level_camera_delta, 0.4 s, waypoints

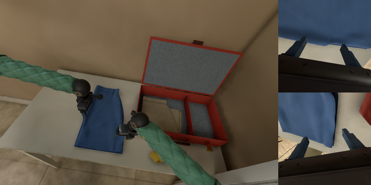R -8 720 272, -36 93 2, 91 35 21, 90. L -229 708 420, 0 100 0, -11 0 -99, 90. Base. Camera 799, 9 76 64, 99 -12 0

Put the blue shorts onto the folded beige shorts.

R482482516508468474500 L500500500 B500500500
